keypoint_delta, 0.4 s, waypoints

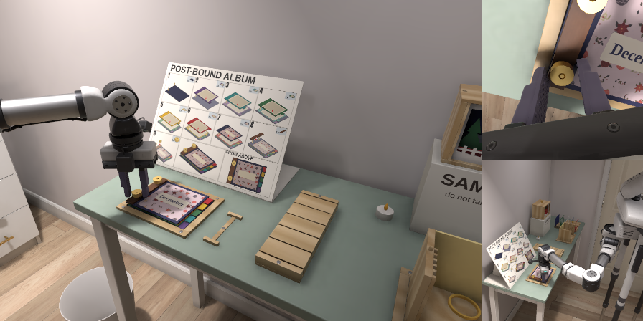R -245 432 632, 1 100 -1, 100 -1 2, 30. Base. Camera 468, 0 48 88, 100 -1 0

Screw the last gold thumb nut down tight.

R500500500521499461478500541 B500500500
